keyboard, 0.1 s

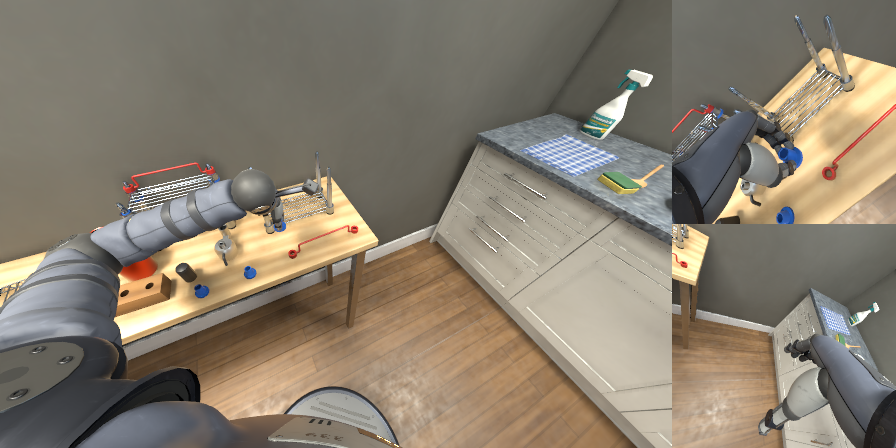R 503 255 87, 0 100 0, 10 0 100, 96, tips 15 -12 123, 21 106 124, 4 106 125, -13 107 122, -28 104 102. L -155 442 413, 0 100 1, 26 1 -97, 12, tips 15 -33 124, 24 -61 125, 6 -60 126, -10 -43 56, -22 -42 51. Camera 577, 0 74 68, 100 0 0

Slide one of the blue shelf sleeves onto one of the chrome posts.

L> d13 r15 w20 e1 l1 x12
